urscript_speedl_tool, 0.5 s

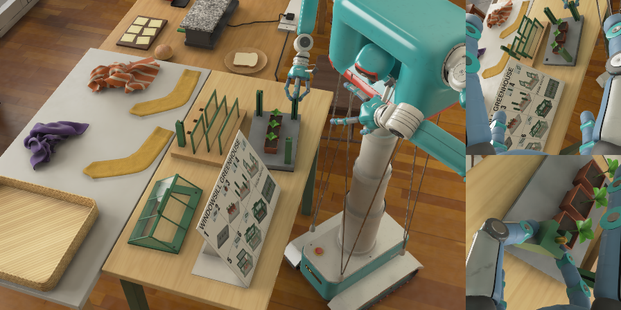R 195 1435 1628, -16 70 -70, -98 0 21, 17, tips 0 -15 122, 81 0 120, 0 16 123, -75 0 122. L 303 1046 1135, -37 51 78, 86 -13 49, 126, tips 0 73 123, 73 0 123, 0 -73 123, -73 0 123. Base. Camera 1564, -2 73 68, 100 3 0

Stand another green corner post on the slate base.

speedl(in_tool([0.000, 0.000, 0.000, 0.00, 0.00, 0.00]), a=5) # right
rq_move(189) # right
set_thumb([0.000, -0.043, 0.013]) # right
set_index([0.005, 0.000, -0.004]) # right
set_middle([0.000, 0.057, 0.021]) # right
set_ring([-0.012, 0.000, -0.006]) # right
speedl(in_tool([0.000, 0.000, 0.000, 0.00, 0.00, 0.00]), a=5) # left
rq_move(0) # left
set_thumb([0.000, 0.000, 0.000]) # left
set_index([0.000, 0.000, 0.000]) # left
set_middle([0.000, 0.000, 0.000]) # left
set_ring([0.000, 0.000, 0.000]) # left
set_base([0.000, 0.000, 0.000])
